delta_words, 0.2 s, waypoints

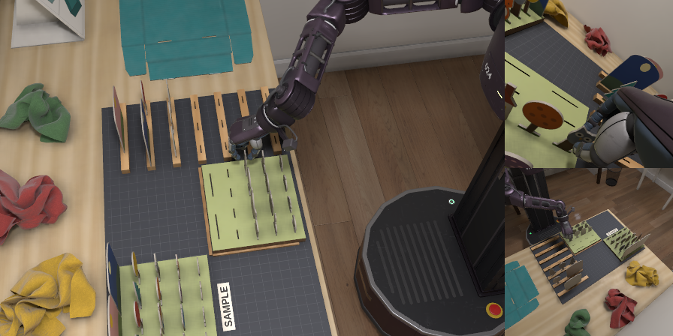R -18 1126 787, -2 100 -1, -100 -2 2, 7, tips 12 25 104, 13 53 106, 6 37 62, -8 35 54, -19 34 48. Base. Camera 1206, 0 83 56, 100 0 0

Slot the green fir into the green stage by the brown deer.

R up 2 close 1t500500500i500499500m500500501r500499501l500500500 B500500500
